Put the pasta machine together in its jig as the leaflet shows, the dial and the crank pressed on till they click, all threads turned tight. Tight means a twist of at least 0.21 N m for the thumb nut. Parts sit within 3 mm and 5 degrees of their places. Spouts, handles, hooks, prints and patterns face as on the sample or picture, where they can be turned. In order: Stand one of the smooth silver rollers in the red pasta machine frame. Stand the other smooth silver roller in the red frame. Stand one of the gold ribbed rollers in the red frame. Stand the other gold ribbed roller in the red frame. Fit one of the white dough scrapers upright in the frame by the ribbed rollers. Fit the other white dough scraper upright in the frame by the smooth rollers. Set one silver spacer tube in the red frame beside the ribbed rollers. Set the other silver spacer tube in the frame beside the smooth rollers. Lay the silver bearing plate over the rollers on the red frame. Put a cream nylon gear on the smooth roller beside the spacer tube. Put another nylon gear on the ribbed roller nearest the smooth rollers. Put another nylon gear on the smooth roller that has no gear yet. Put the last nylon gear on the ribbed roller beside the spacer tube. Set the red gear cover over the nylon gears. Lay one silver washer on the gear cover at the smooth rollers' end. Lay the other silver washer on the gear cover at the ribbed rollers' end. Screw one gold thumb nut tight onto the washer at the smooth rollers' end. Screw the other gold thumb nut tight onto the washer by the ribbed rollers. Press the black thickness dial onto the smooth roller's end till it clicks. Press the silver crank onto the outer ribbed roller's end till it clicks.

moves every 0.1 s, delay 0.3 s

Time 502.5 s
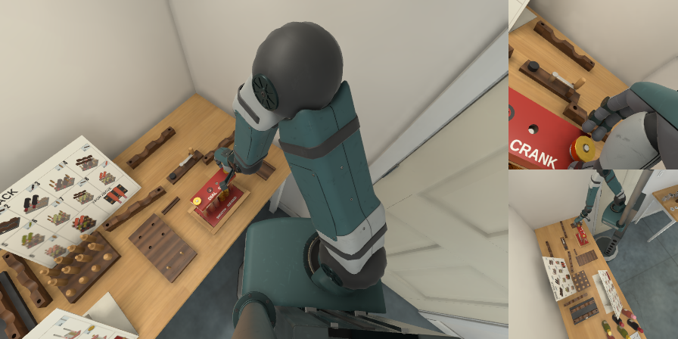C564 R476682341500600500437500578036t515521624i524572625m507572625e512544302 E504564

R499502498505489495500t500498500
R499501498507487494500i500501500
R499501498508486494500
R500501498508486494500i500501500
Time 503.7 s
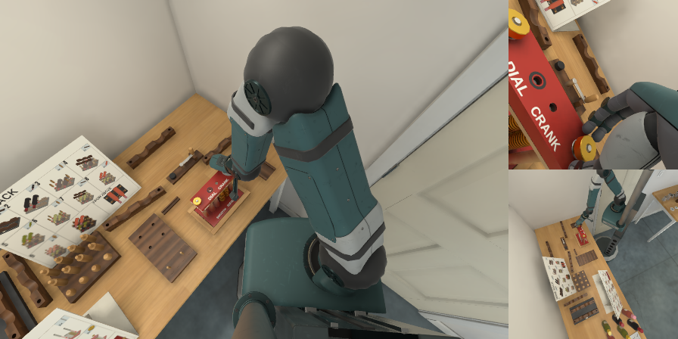C564 R476682340513596525412499548033t515523624i523571625m507571625e510545301 E504564

Ri500495500
Ri500495500m500495500
Rt500499500i500495500m500495500
Ri500494500m500495500
Rt500499500i500494500m500495500
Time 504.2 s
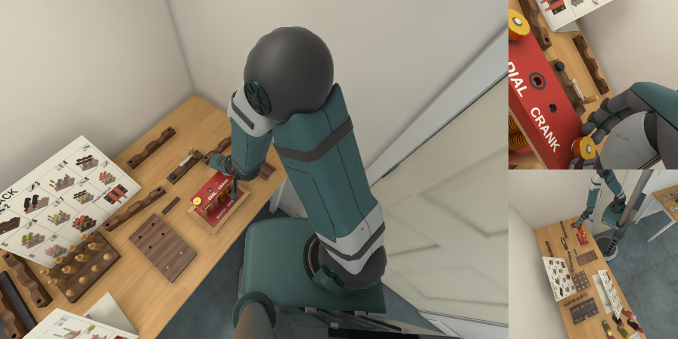C564 R476682340513596525412499548027t515525624i524568626m507566625e510545301 E504564

Ri500494500m500495500
Ri500493500m499500500
Ri500493500
Ri500492499
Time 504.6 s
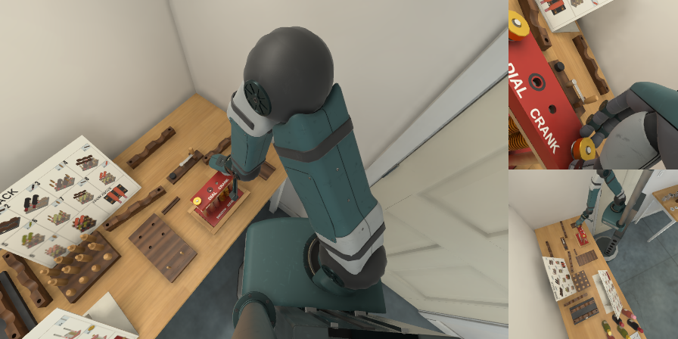C564 R475682340513596525412499548024t515523625i524564626m507561626e510545301 E504564

Rt500503500i500496499m500499500
Rt501515497i499491497m500493498
Rt502527492i498486495m500488495
Rt503534487i497482492m499485492
hold
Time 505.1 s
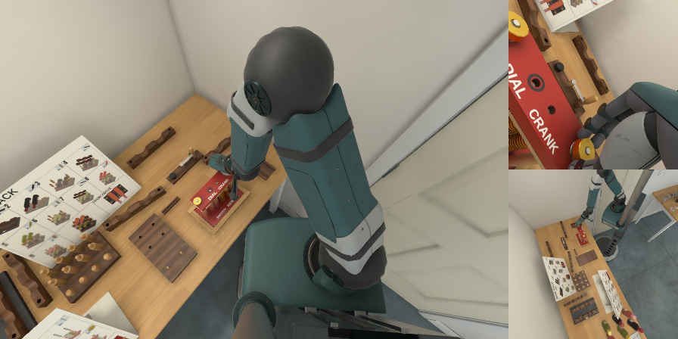C564 R475682340512596525412499548022t515524625i524560627m506561625e510545301 E504564

R503503500498503500500i496481492m499484492
R503503500496506502500
R503503501494509503500m500484493
R503502501492512504500
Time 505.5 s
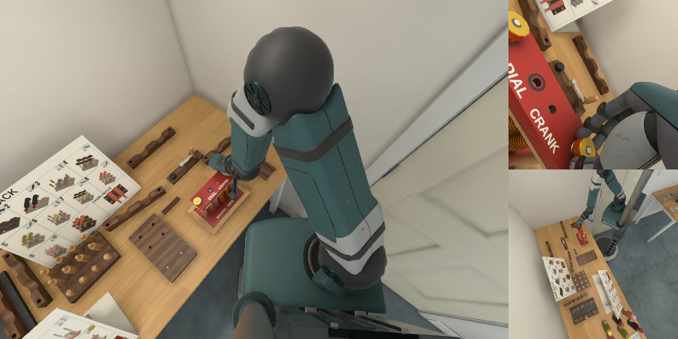C564 R476682340512596524413499549018t516527624i525558626m505560625e510545301 E504564

R503502501491514505500
R503502501491514506500
R503502501492515506500
R502502501492515507500
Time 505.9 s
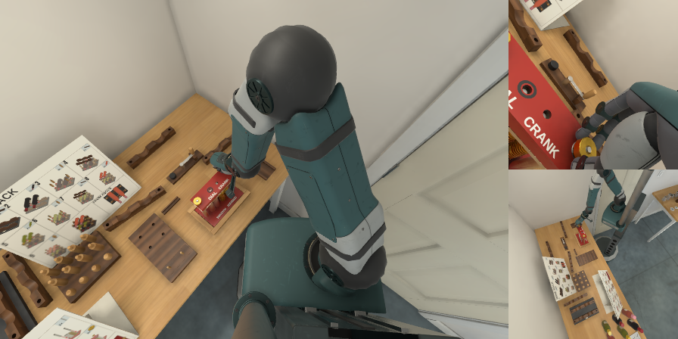C564 R476682341509599513421499562017t514527624i527557625m505560625e511544301 E504564

R502502501493515507500t508531488i493482492m501483492
R502502501493515508500
R502502500494515508500
R503502499494515508500t510531488i495481492m498484492
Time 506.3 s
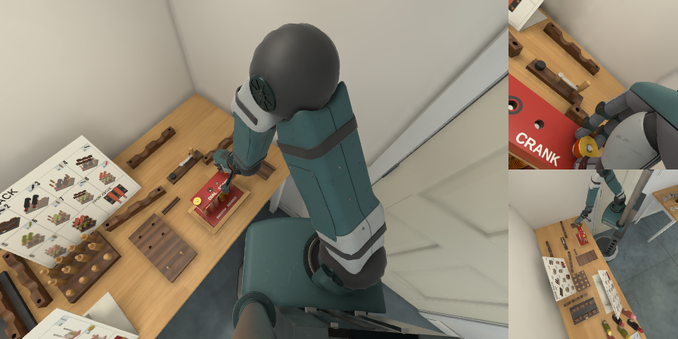C564 R476682341501600501435500576016t511528624i526558626m506560625e512545302 E504564

R503502499494514508500
R502502499495513508500t512531488m498483492
R502502499496511507500
R502502499497508505500t513531488i492481491m499483492
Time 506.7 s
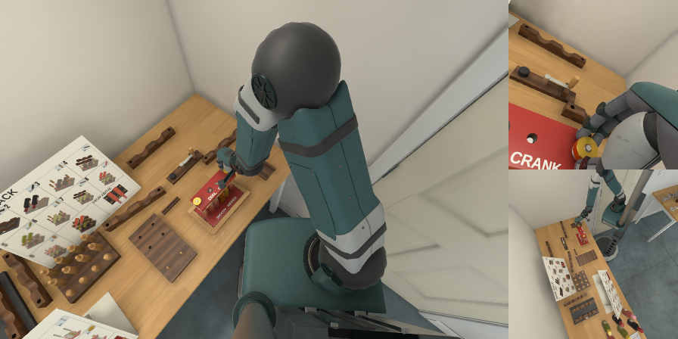C564 R476682341489599495452499587015t510529623i527557626m506561625e512545303 E504564

R501502499498505503500
hold
Ri503478491m499485493
hold
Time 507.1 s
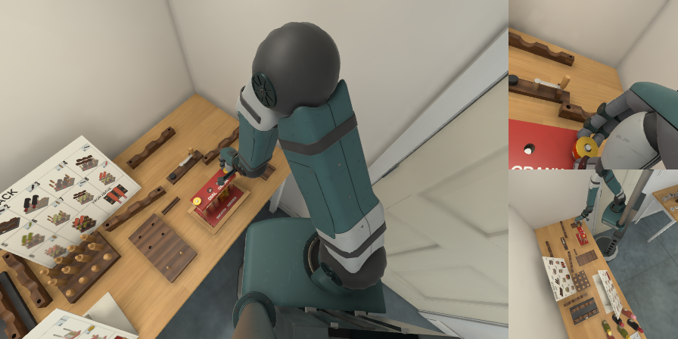C564 R476682341481598493461500592018t514527624i517561626m506559624e512545304 E504564

Rt507525492i501482494m499489496
Rt501508498i496493498m499497499
Rt498499500i494501500m500503501
R499501498t499497500i495503499m500504500
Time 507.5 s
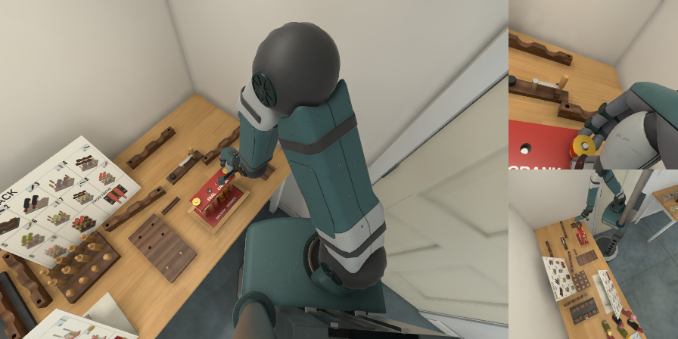C564 R476682341481598493462500593017t516527624i524561627m507557624e512546304 E504564

Rt500495500i497504499m500506500
Rt501493500i500509499m500511500
Rt501498500i503507499m501510500
Ri503503499m501505500
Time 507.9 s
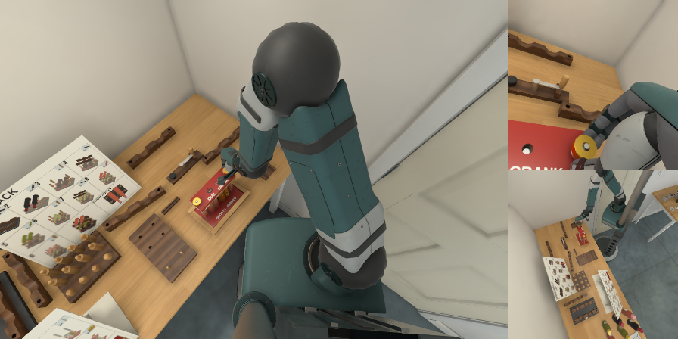C564 R476682341481598492462500593025t514524624i517565626m506562624e512546304 E504564

Rt500502500i504500500m500501501
Ri503499500
Rt500501500
hold
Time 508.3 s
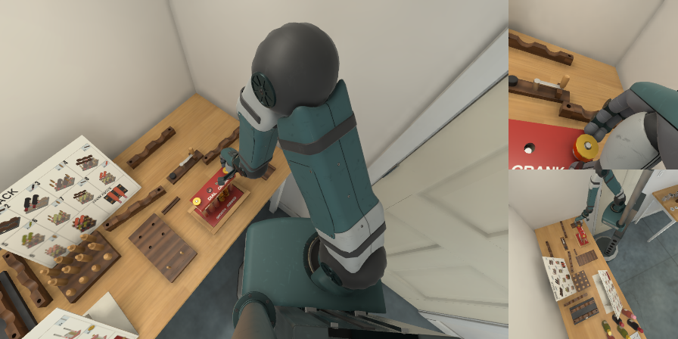C564 R476682340481598492462500593034t515522624i521571625m506571625e512546304 E504564

Ri501500500
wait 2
R500500500501497498500
R499500500502494496500
R499500500503491494500
R498500499504488493500
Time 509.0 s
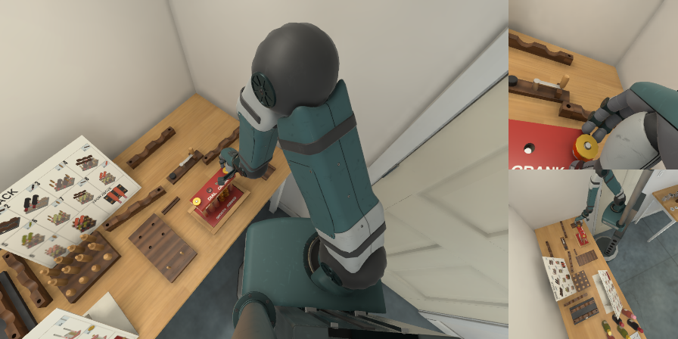C564 R476682340481598492462500593033t515523624i524570625m506571625e512546304 E504564

R498500499505486492500m501500500
R498500499505486492500
R498500498506486492500
R497500497506485492500
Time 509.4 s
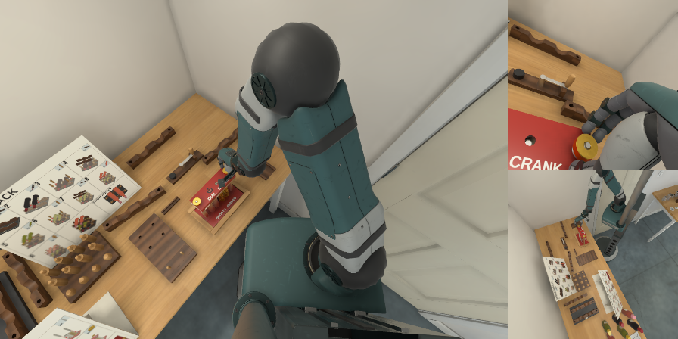C564 R476683340491599495449500586033t515523624i524570625m505571625e512545303 E504564

R497500497507485493500
R498500497507485493500
R499500498507486493500
R499501498507486493500
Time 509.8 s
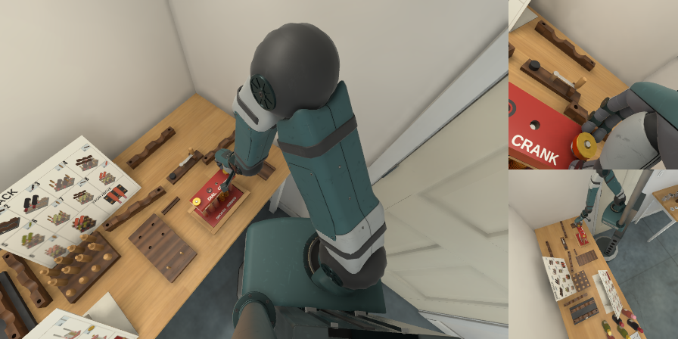C564 R476682340503600503433500574032t515523624i524570625m507571625e511545302 E504564

R499501498508487494500
R500502497507487495500
R500502498506490496500
R500502498504493497500
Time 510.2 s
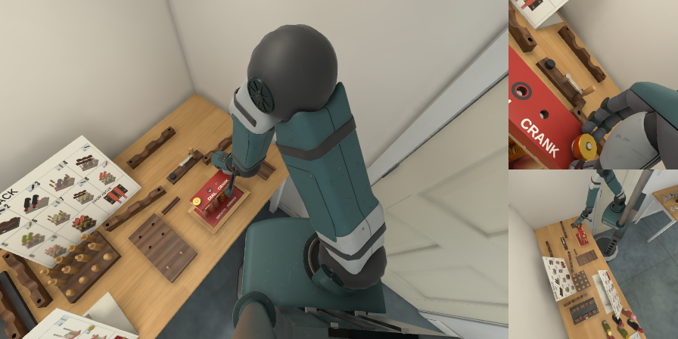C564 R476682340510598515419500559033t515523624i524570625m507571625e511545302 E504564

R500502498502496498500
hold
hold
hold
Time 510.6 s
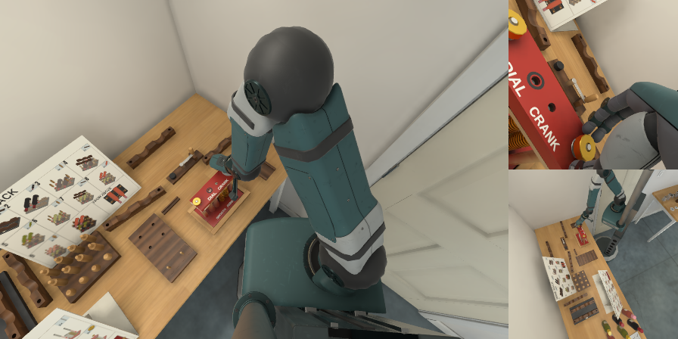C564 R476682340512596524412499548032t515523624i523570625m507571625e510545301 E504564

Rt500504500i501496500m500495500
hold
Rt500504500i500496500m500495500
Rt500499500i500495500m500495500
Rm500495500
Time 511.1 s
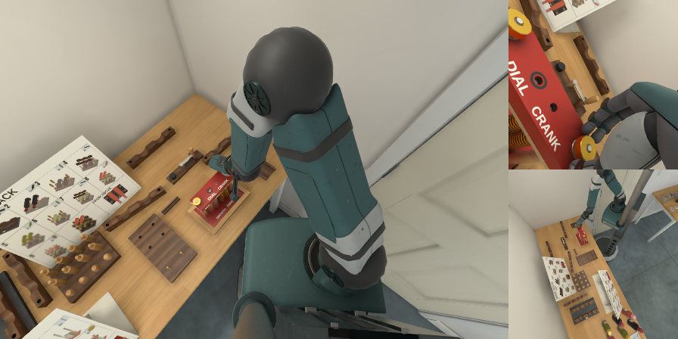C564 R476682340513596525412499547027t515525624i524568625m507567625e510545301 E504564

Ri500495500m500494500
Ri500495500m500500499
Ri500494500
Ri500494500
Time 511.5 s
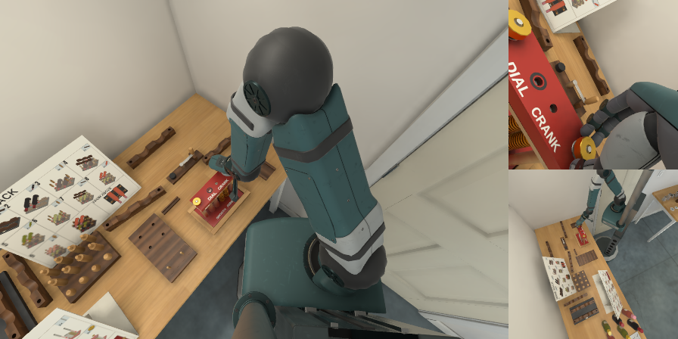C564 R475682340512596525412499547025t515524624i524565626m507562626e510545301 E504564

Ri500493499
Rt501512498i499493498m499495499
Rt502524493i498488495m499489496
Rt504532488i497484493m499485493
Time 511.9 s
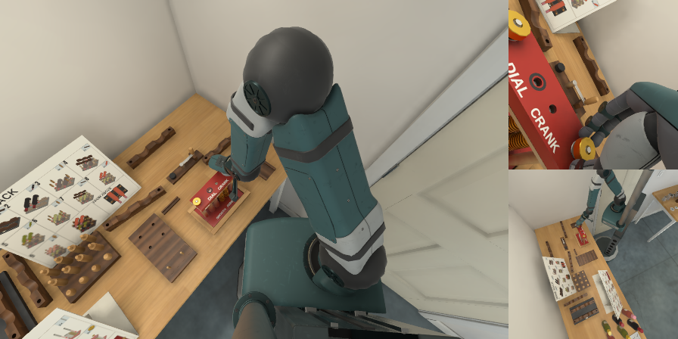C564 R475682340512596525412499547024t515524624i524562626m507563625e510545301 E504564

Ri497483493
R502502500498502500500t504531488i497482493
R502502501497504501500m499486494
R502502501495508502500
R502502502493511504500
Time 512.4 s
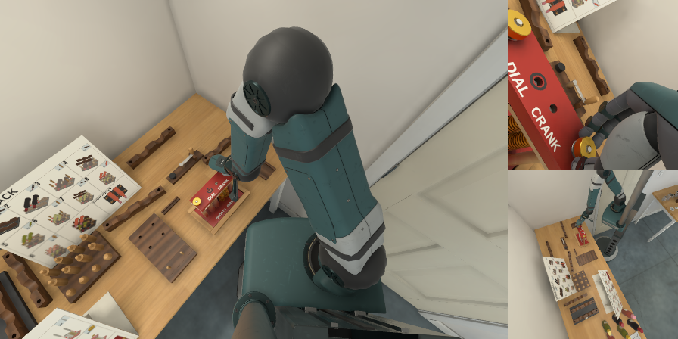C564 R475682340512596525412499547019t514528624i523561625m506561624e510545301 E504564

R503502502492513505500
R503502502492514506500
R502502502491515506500
R502502501491515507500
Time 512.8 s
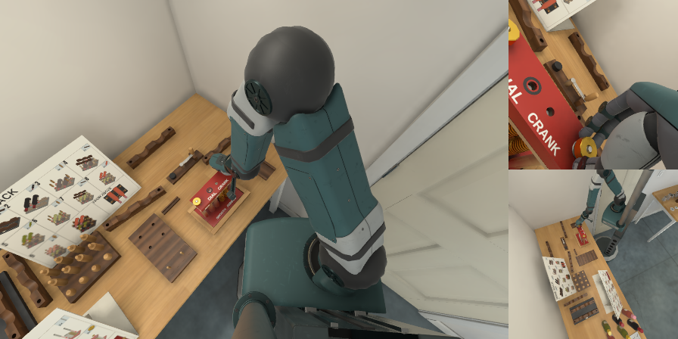C564 R475682340510598516418499557018t512528624i523561625m506561624e511545301 E504564

R503502501492515507500t508530488
R503502501493515508500
R503502501493515508500
R502502500494515509500
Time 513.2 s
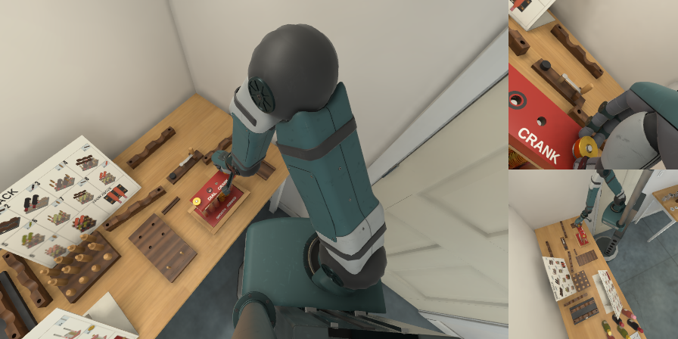C564 R475682340503600504431500572018t512528624i523561625m506561624e511545302 E504564

R502502500494515509500
R502502500494514509500
R502502500495512507500
R501502499496510506500
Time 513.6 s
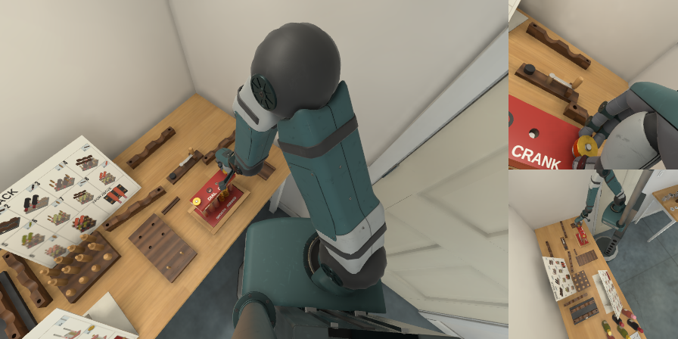C564 R476682340492600496447499585018t513529623i524561626m506561624e512545303 E504564

R501502499498507504500
hold
hold
hold
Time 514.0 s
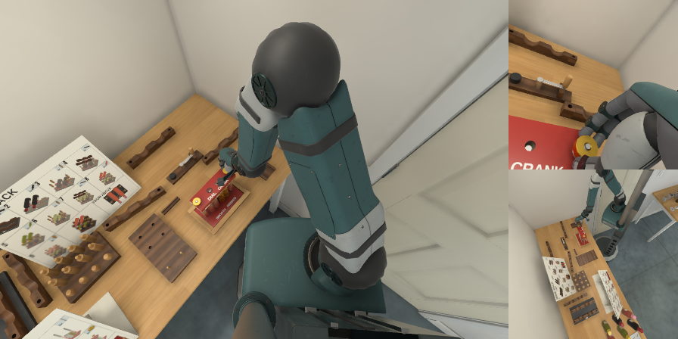C564 R476682340482598492460500592018t513529623i524561626m506561624e512545304 E504564

Rt506522493i498485495m500489496
Rt502508499i499495499m500496499
Rt500499500i500501500m500501500
Rt500497500i499503500m500503500
Rt500496500i499505500m500505500
Rt501494500i499508499m500507500
Rt501497500i500506499m500508501
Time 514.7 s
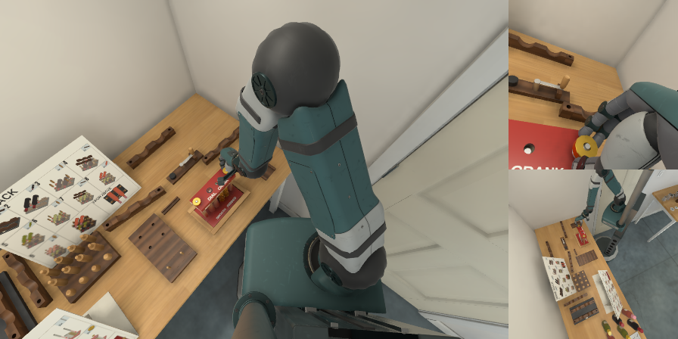C564 R476682340481598492461500592021t513527624i524563626m506562625e512546304 E504564

Rt501499500m500507501
Ri501500500m500505501
hold
hold
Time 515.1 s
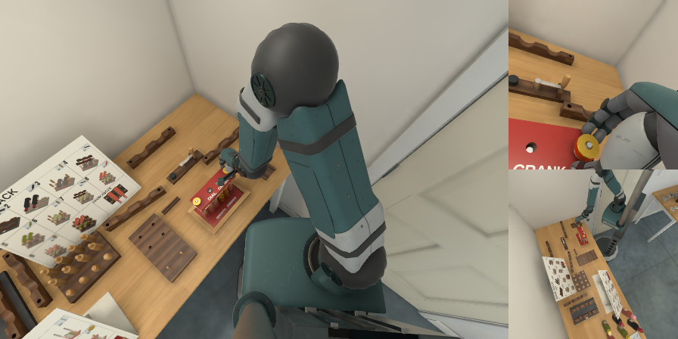C564 R476682340481598492462500592033t514522624i523571625m506570625e512546304 E504564

R499500500501497498500t501501501
R499500500502494496500m501500501
R499500500503491494500
R499500500504489493500t500505499i499498500m500498500
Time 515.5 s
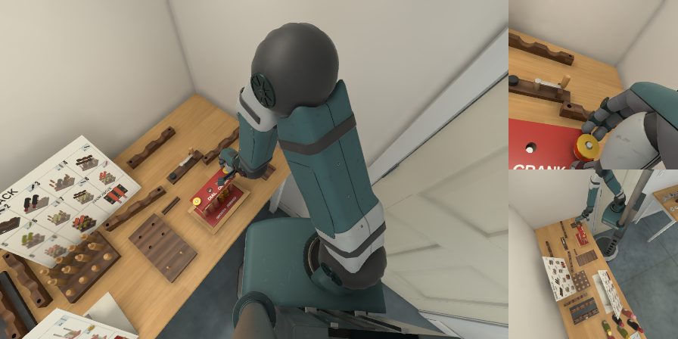C564 R476682340482598492461500592034t514523624i524570625m506573625e512546304 E504564

R498500500505487492500t501510497i499495499m499495498
R498500499505486492500t500499500i500501500m500498500
R498500499506485492500
R498500499506485492500t499495501
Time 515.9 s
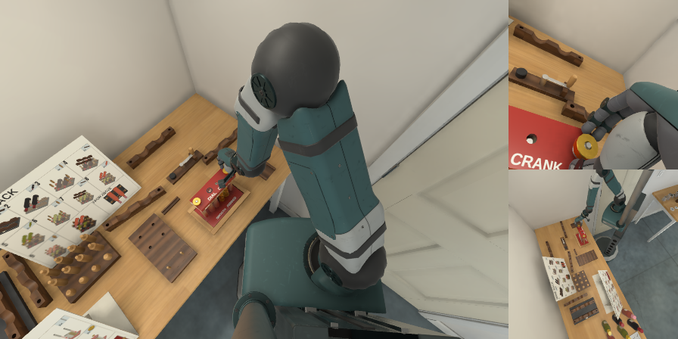C564 R476682340492600496447499585027t515527624i523568625m506571625e512545303 E504564

R499500499506486493500t500498500i500501500
R499500498507486493500t500498500
R499500498507486493500
R499501498508486493500
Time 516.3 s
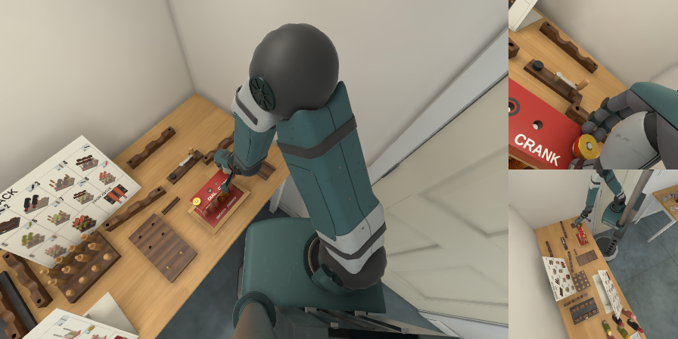C564 R476682340504600504431500572032t515523624i524571625m507571626e512545302 E504564

R499501498508486494500t500501500
R499501497507487495500
R500502497505490496500
R500502498504493497500
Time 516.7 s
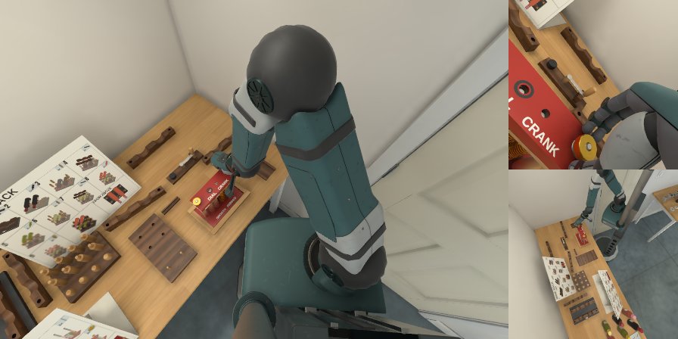C564 R476682340511598517418499557033t515523624i523571625m507571626e511545301 E504564

Ri501499501
hold
hold
Ri501500500
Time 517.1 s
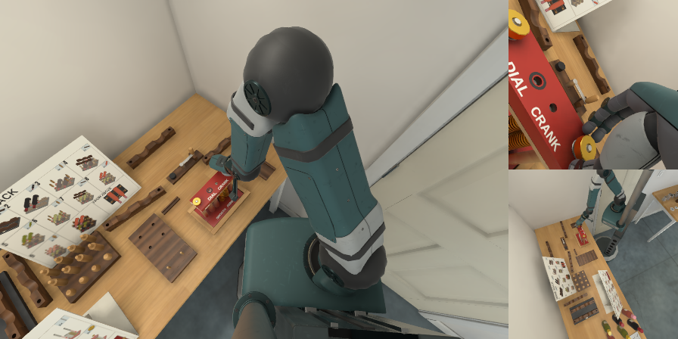C564 R476682340513596525412499547032t515524624i523570625m507571626e510545301 E504564

Rt500505500i501494500m500494500
hold
Rt500499500i500494500m500494500
Rt500499500i500493500m500494500
Ri500493500m500494500
Ri500492499m500494500
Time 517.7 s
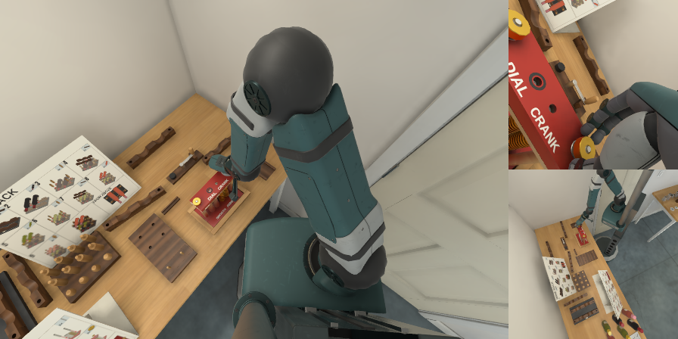C564 R475682340512596525412499547026t515525625i524566626m507565626e510545301 E504564

Ri500491499m500499499
R503503500t500503500i500496499m500497499
Rt501516496i499492497m499492496
Rt502527492i497487495m499487494
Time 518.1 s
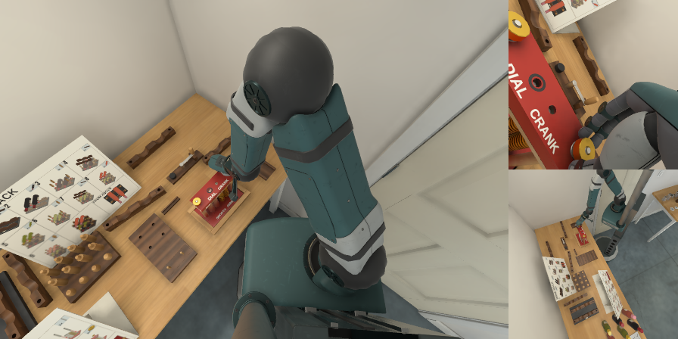C564 R475682340512596525412499547023t515523625i524561626m507561627e510545301 E504564

Rt503534487i496482492m498483491
R503503500498503500500
R503503501496506502500
R503502502494510503500
R504502502492512504500i497483493
